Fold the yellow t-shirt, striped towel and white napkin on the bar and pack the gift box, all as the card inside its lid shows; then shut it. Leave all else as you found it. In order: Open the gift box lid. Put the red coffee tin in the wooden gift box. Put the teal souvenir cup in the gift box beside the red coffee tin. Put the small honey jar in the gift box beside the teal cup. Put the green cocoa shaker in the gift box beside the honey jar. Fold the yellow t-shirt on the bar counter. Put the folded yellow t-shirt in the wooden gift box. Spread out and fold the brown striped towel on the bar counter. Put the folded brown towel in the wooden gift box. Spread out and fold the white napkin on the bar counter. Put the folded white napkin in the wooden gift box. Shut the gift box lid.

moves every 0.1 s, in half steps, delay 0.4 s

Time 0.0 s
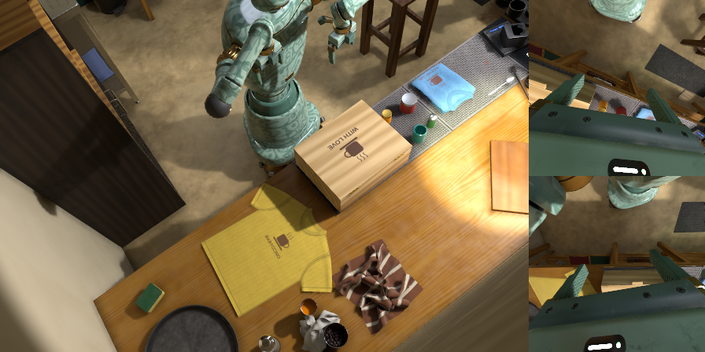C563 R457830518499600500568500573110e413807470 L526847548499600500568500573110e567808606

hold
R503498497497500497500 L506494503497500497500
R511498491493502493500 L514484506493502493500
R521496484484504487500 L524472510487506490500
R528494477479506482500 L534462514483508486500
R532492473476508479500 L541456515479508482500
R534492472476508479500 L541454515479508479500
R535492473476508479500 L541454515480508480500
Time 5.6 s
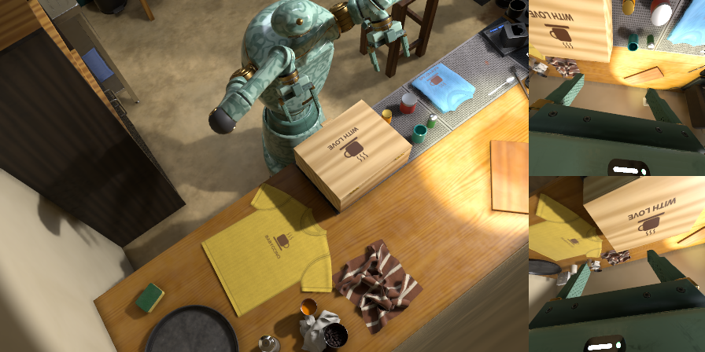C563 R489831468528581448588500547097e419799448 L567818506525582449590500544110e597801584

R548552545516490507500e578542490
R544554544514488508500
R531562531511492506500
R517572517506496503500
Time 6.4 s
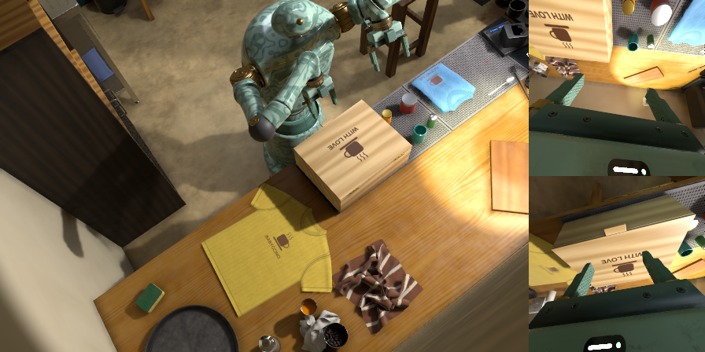C563 R507855485523592468581500558086e451811445 L567818506525582449590500544110e597801584

R500524500e503526494
R499508501e500508497
hold
hold
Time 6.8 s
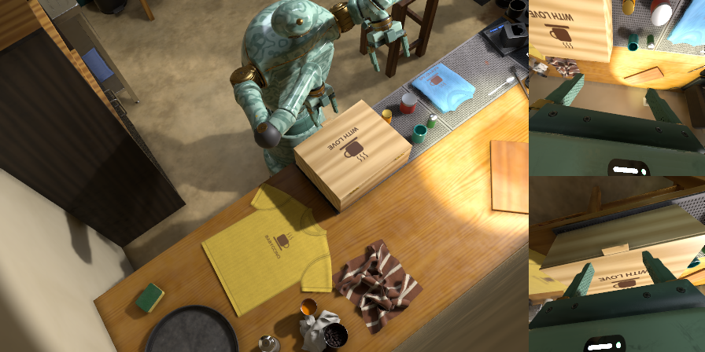C563 R507870486523592468581500559086e454820443 L567818506525582449590500544110e597801584

hold
hold
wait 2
R499498501
hold
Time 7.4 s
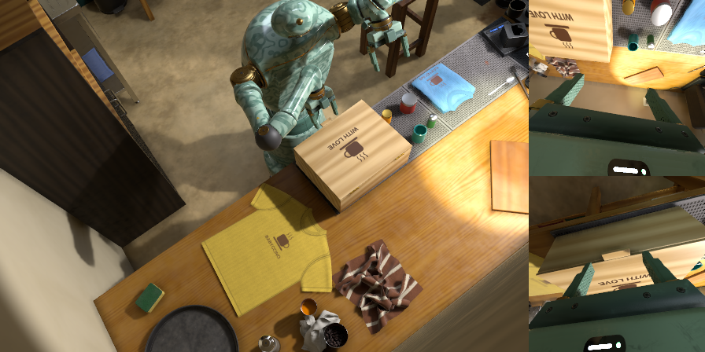C563 R507872486523592468581500559086e455823443 L567818506525582449590500544110e597801584

hold
R500498500
R500500500500500500496
R500506500
R501510499500500500493
R500512497
R500512497
R499510499
R500510500501500499493
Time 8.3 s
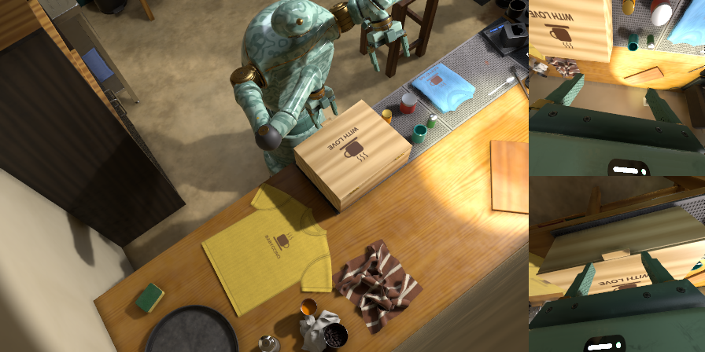C563 R507872486523592468581500559082e455823443 L567818506525582449590500544110e597801584

R500510500
R499500501500500500500
hold
hold
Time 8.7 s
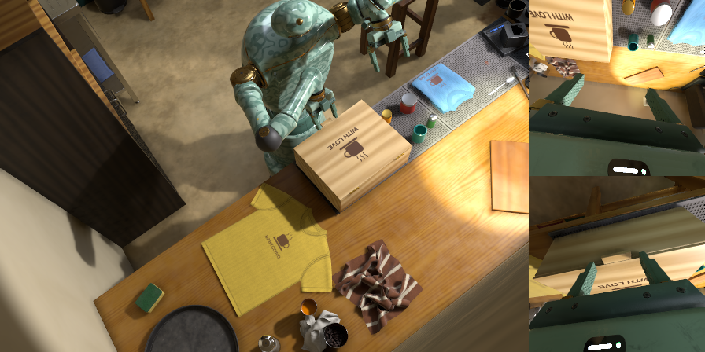C563 R507875485523592468581500559076e454825442 L567818506525582449590500544110e597801584

R500498500
hold
hold
R500500500500500500497
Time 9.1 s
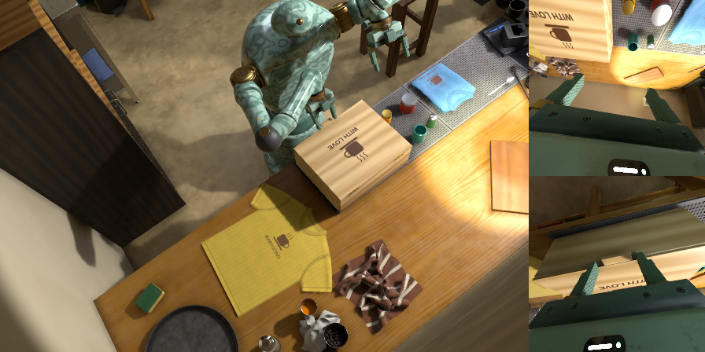C563 R507876485523592468581500559069e454825442 L567818506525582449590500544110e597801584

R499500504
R496502507
R493504507
R496506504
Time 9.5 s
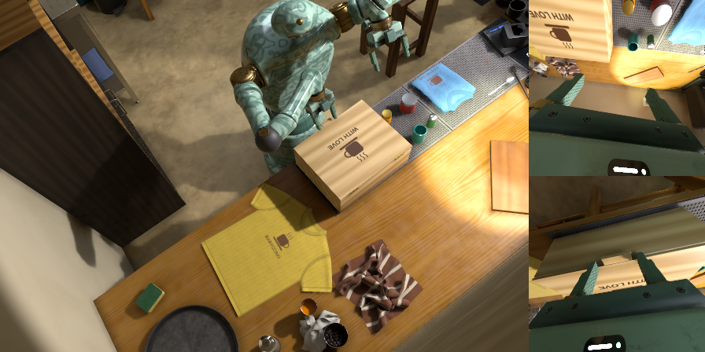C563 R507875485523592468581500559069e454825442 L567818506525582449590500544110e597801584

R497510503
R500500500
R499498501
R500498500
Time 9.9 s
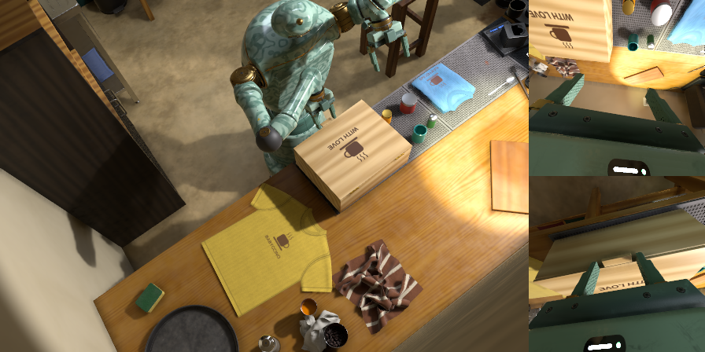C563 R507876486523592468581500559066e455825442 L567818506525582449590500544110e597801584

hold
hold
hold
hold
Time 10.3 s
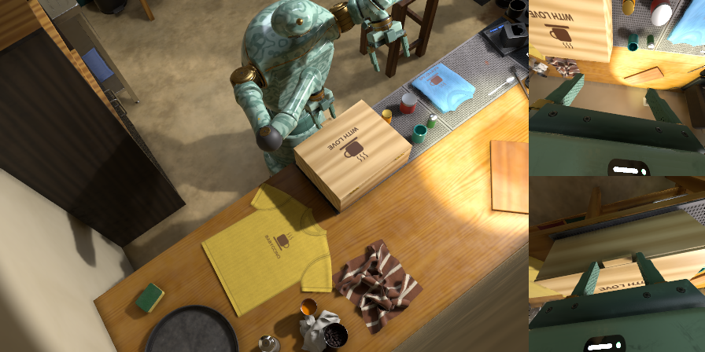C563 R507876486523592468581500559066e455825442 L567818506525582449590500544110e597801584

R497500503
R496500504
R497502506
R499504504
R499508501
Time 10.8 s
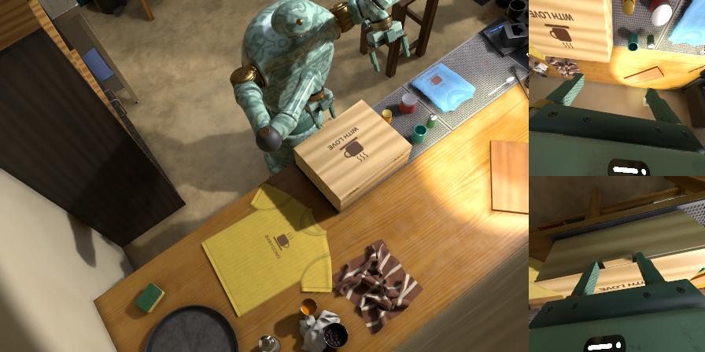C563 R507876486523592468581500559066e455825442 L567818506525582449590500544110e597801584

R499508501
hold
hold
R500500500
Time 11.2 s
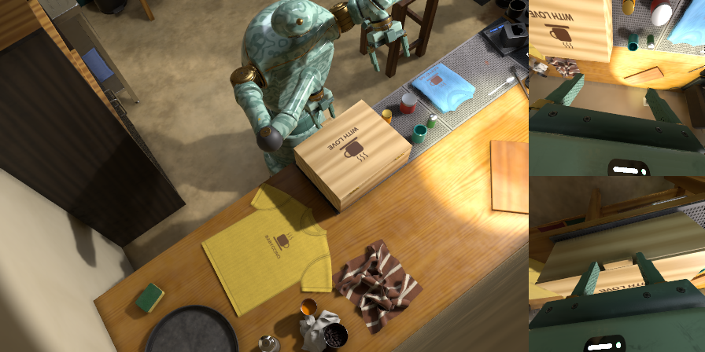C563 R506877487523592468581500559066e455826442 L567818506525582449590500544110e597801584

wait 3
R499498501500500500493
hold
hold
R500500500500500500493
hold
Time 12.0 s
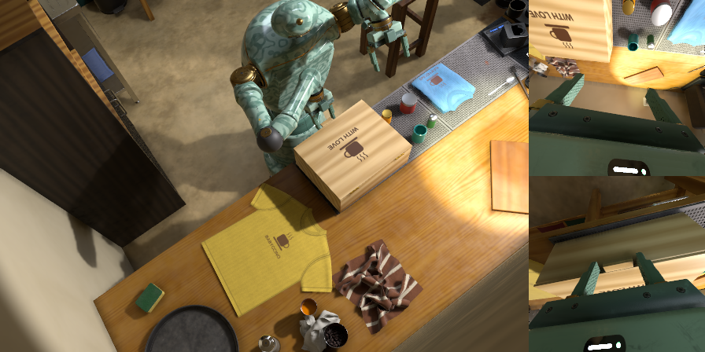C563 R506878487523592468581500559066e455826442 L567818506525582449590500544110e597801584

R499500501500500500493
hold
hold
hold
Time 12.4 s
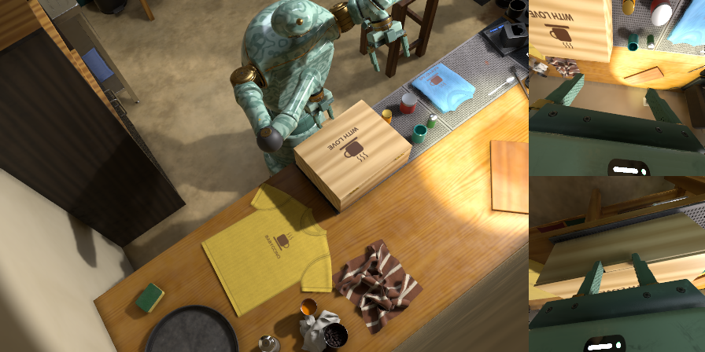C563 R506878487523592468581500559052e455826442 L567818506525582449590500544110e597801584

R497500500500500500493
R497500500500500500504
hold
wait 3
R497494500
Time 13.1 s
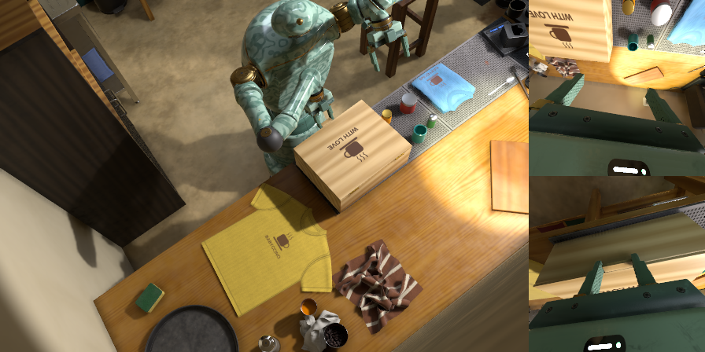C563 R506878487523592468581500559050e455826442 L567818506525582449590500544110e597801584

R497488500
R497480500
R497474500
R499468499
R499464499
R500456497
R500450494
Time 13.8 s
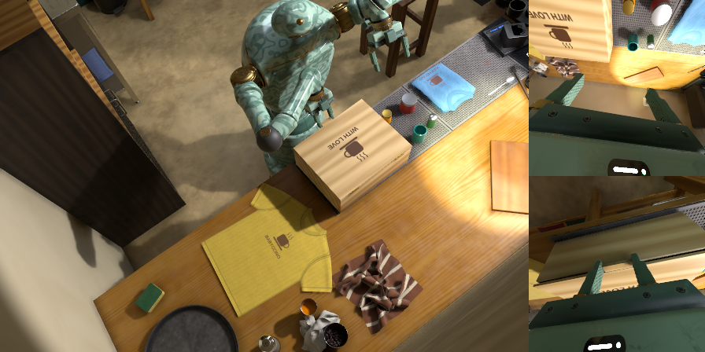C563 R506876487523592469581500559050e455825442 L567818506525582449590500544110e597801584

R503444492e487476501
R506440489e486472503
R507440487
R510440484
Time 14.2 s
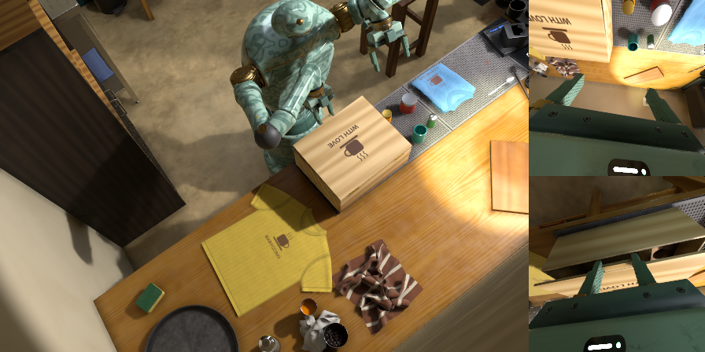C563 R506869487522592469581500559050e454820443 L567818506525582449590500544110e597801584

R511440483496500496500
R513440482493500493500
R515442479493500493500
R517442477493500493500
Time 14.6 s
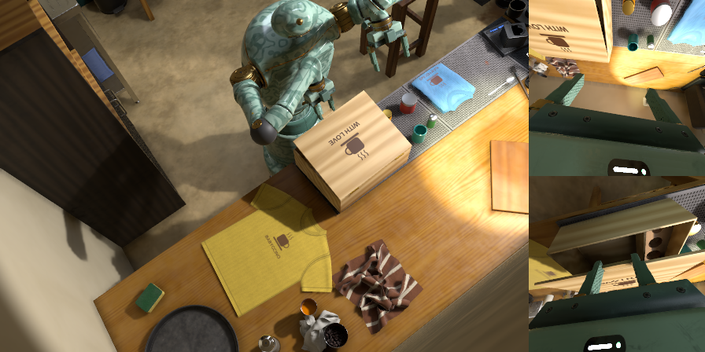C563 R508858484522592469581500559050e451814444 L567818506525582449590500544110e597801584

R517444474493500493500
R518446473493498493500
R520448472494498494500e493480510
R520450472493498493500
